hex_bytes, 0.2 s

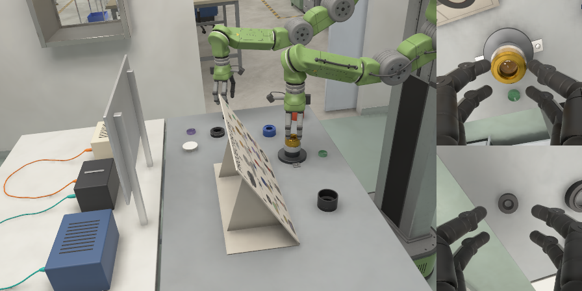R -29 683 1469, 0 100 0, -37 0 -93, 53, tips 18 -34 147, 18 35 147, -18 35 147, -18 -35 146. L 201 673 1145, 0 100 1, 21 -1 98, 43, tips 20 29 147, 18 -30 147, -18 -30 146, -18 30 147. Base. Camera 1625, -4 53 85, 100 8 0

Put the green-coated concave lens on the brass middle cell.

8008008008008008009608008008008008008008008008008008008005FB8747B080B7D54B8A79800800800800800800800800800800800800800800800
